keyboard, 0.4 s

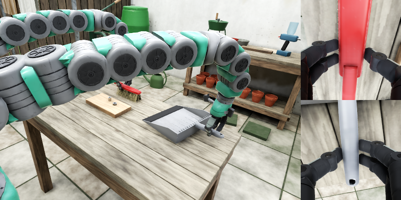R 273 468 664, -8 99 9, 76 0 65, 16, tips 0 -17 145, 12 16 146, -12 16 146. L -124 462 1056, 0 100 0, -62 0 -79, 31, tips 0 25 145, 12 -23 147, -12 -23 147. Camera 519, 3 46 89, 100 -6 0

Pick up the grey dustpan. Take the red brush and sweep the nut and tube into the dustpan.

R> r10 x15 L> r32 x16 thumb 0 -13 -8 index 0 11 -5 middle 0 11 -5
